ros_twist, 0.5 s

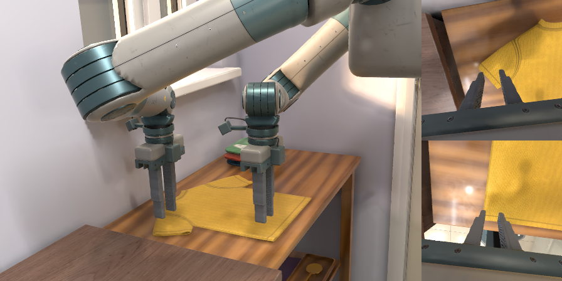R 296 125 836, 0 0 -100, 0 -100 0, 29. L 516 194 838, 0 0 -100, 0 -100 0, 35. Base. Camera -99 1024 1285, 48 -83 -27, -87 -49 -5

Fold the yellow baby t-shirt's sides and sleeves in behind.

right_twist: {linear: {x: -0.001, y: 0.006, z: -0.050}, angular: {x: 0.00, y: 0.00, z: 0.00}}
right_gripper: {position: 0.029}
left_twist: {linear: {x: 0.000, y: 0.007, z: -0.049}, angular: {x: 0.00, y: 0.00, z: 0.00}}
left_gripper: {position: 0.035}
cmd_vel: {linear: {x: 0.000, y: 0.000}, angular: {z: 0.000}}
